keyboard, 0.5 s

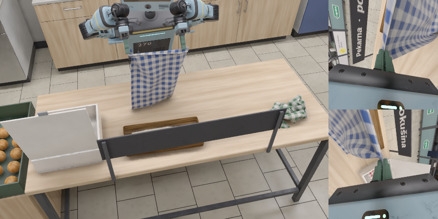R -221 923 1329, 13 78 -61, 15 -62 -77, 2. L 72 953 1395, 12 78 -61, -15 62 77, 2. Base. Camera 1386, -2 71 70, 100 3 0

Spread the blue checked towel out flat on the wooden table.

R> d14 r50 s52 k6 l1 x2 L> d20 r48 s56 k6 l2 x2
